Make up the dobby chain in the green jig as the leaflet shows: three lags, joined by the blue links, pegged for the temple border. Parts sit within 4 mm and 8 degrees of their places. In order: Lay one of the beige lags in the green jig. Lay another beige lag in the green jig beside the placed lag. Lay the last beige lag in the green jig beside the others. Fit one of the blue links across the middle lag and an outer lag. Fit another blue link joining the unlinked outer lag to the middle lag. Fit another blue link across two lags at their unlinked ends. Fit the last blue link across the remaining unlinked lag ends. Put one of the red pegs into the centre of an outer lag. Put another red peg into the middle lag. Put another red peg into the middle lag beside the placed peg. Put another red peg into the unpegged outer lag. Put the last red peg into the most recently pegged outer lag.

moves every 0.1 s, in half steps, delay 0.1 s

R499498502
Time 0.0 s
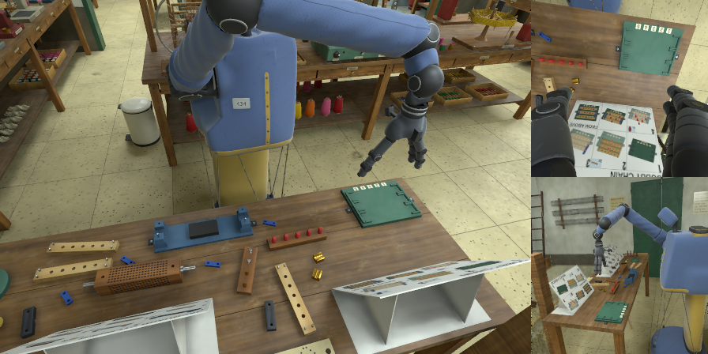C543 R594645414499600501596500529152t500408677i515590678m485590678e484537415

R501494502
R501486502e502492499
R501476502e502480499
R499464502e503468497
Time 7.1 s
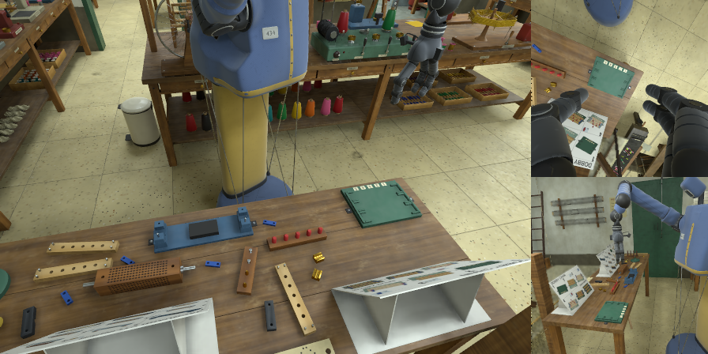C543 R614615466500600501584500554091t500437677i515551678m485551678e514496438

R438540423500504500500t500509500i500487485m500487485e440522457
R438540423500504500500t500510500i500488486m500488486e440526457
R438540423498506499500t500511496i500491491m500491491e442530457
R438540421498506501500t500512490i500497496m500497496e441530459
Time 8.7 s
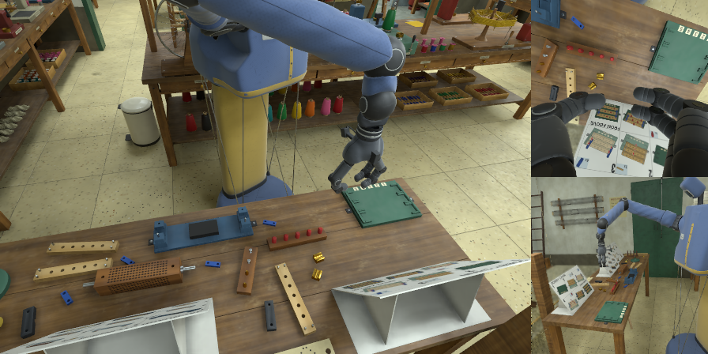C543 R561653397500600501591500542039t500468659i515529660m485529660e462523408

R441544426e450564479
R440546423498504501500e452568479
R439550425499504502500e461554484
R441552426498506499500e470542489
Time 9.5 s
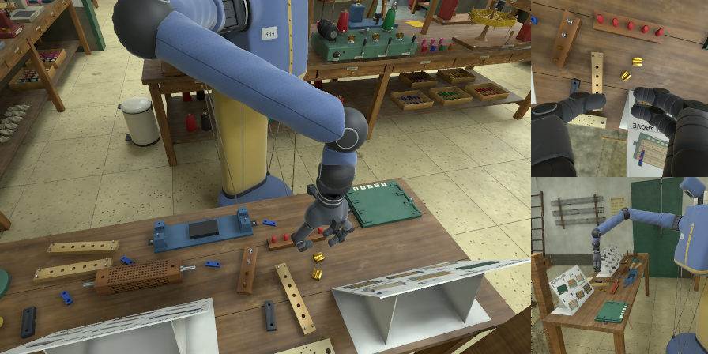C543 R536676364500600501593500536038t500468659i515530660m485530660e444545402

R457574443498504501500e488566490
R463578451e495572490
R471576466498502499500
R482564478498502499500
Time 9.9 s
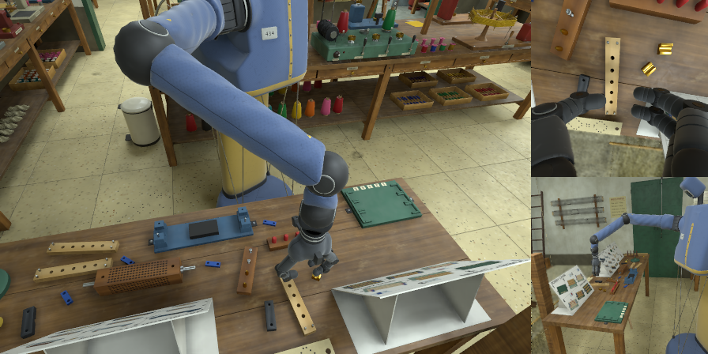C543 R527692352499600501594500534038t500468659i515530660m485530660e441558400

R492546491
R498530499
R499514504
hold
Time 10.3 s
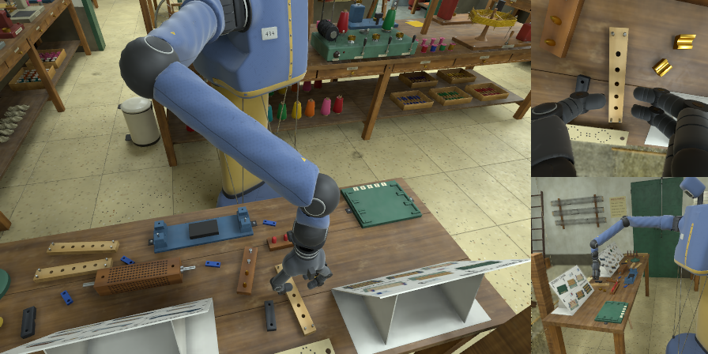C543 R525702350499600501594500533038t500468659i515530660m485530660e442565399

hold
hold
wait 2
R503494505
R505492506
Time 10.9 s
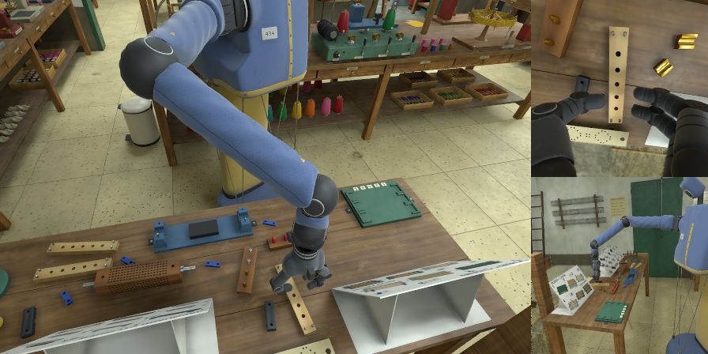C543 R525703350500600501594500533038t500468659i515530660m485530660e442565399

hold
hold
hold
R497512503
R493528504498498499500
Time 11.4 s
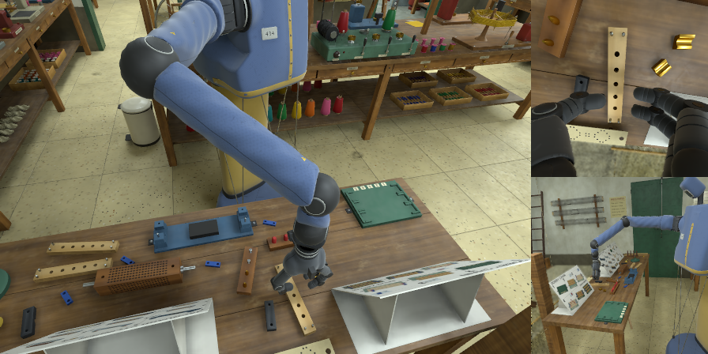C543 R526702350500600501594500533038t500468659i515530660m485530660e442565399

R490544505
R492552506
R494548505e511532497
R497538503498498499500e511522497
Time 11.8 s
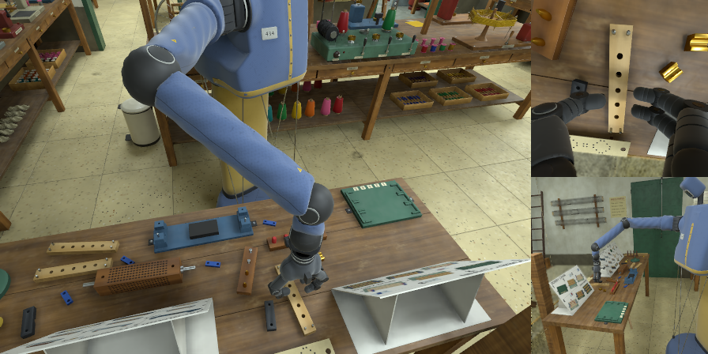C543 R524711350500600500594500534038t500468659i515530660m485530660e442570399

R499526504
R499518504
R499508502
hold
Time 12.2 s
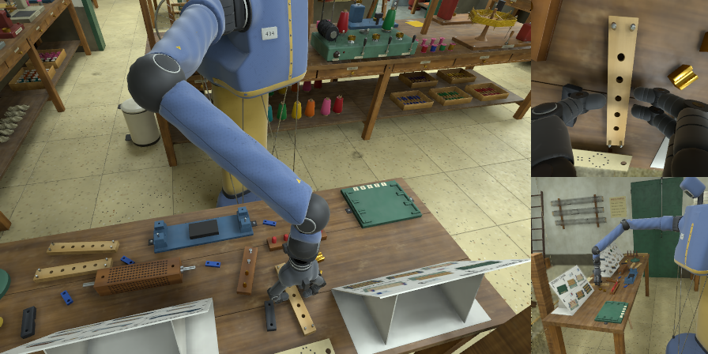C543 R524718350500600500594500535038t500468659i515530660m485530660e444573399

hold
hold
R501496504t500505500i500495500m500495500
hold
Rt500505500i500495500m500495500
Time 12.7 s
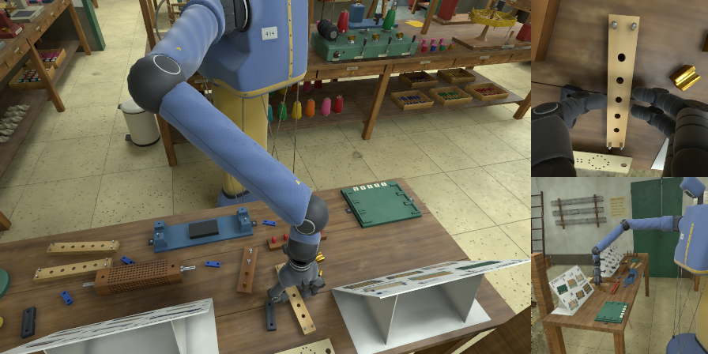C543 R524719350500600499594500535034t500471659i515527660m485527660e444574399

Rt500499500i500495500m500495500
Rt500497500i500495500m500495500
Rt500499500i500499500m500500501
Rt500502499i500500499m500500499
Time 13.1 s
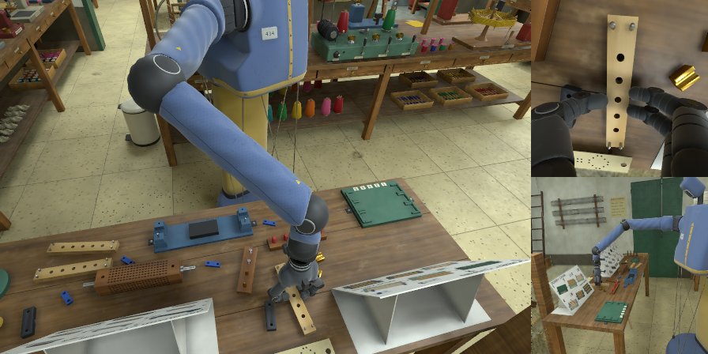C543 R524718350500600499594500535028t500471659i515522660m485522660e444573399

Rt500504498i500500499m500500499
Ri500499499
Rt500505498i500497499m500496499
R501490502i500496499
R501480502t500506498
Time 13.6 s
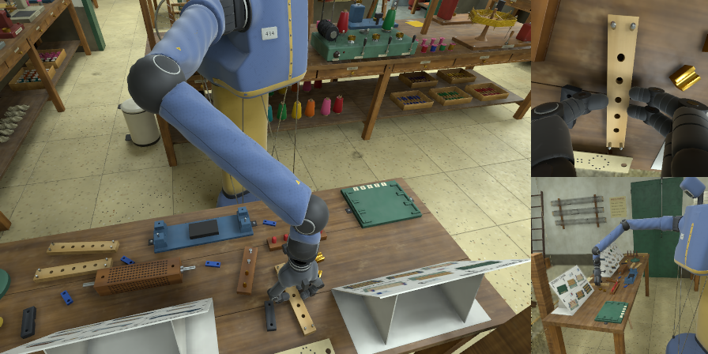C543 R523719350500600499594500535028t500472658i515523660m485523660e444574399

R499468502i500495499m500495498
R499456502
R499454502i500495498
R501464502
